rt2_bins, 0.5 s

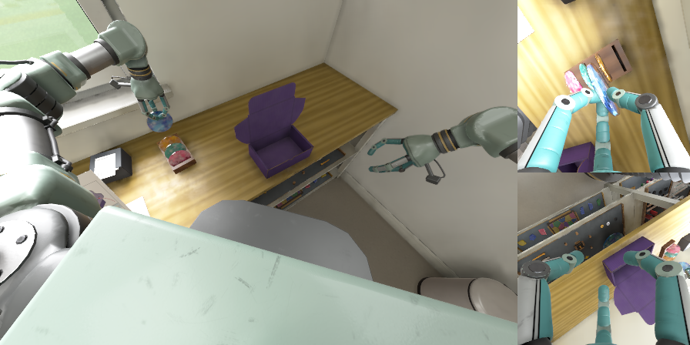R 504 -279 180, -2 58 -82, 4 82 57, 62, tips 0 -39 147, 34 20 146, -34 19 146. L 495 523 209, -10 13 -99, 62 78 3, 4, tips 0 13 147, 6 -6 145, -6 -6 145. Base. Head 15 59. Camera 92 18 662, 49 13 -86, 26 -97 0

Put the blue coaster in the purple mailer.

0 128 128 128 128 128 128 143 128 128 128 128 128 128 128 128 128 107 40 141 142 106 121 255 128 128 128 128 128 128 128 128 128 128 128 128 128 128
